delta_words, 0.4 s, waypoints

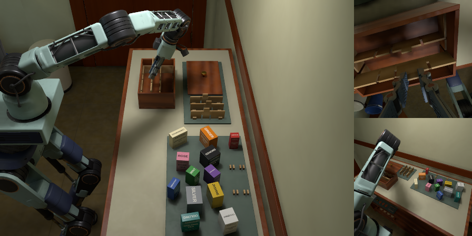R -101 950 1235, -40 91 2, 1 2 -100, 23. Base. Camera 1077, 0 71 71, 100 -1 0

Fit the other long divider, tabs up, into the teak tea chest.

R down 4 close 12 B499500500
